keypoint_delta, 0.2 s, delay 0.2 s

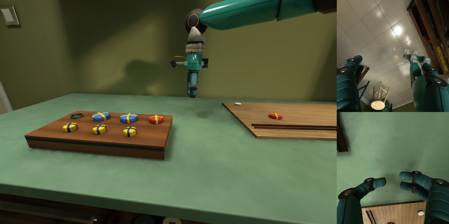R 88 130 499, 0 100 0, 15 -1 99, 25, tips 0 -22 130, 12 21 131, -12 21 131. L -436 -115 -234, 0 100 -1, 68 1 73, 126, tips 0 75 145, 12 -74 147, -12 -74 147. Base. Head -40 21. Camera 197, 0 36 93, 100 0 0

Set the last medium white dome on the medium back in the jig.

R593514532501499504500500495t500500500i500499500m500500500 L500500500500501500500500500 B500500500
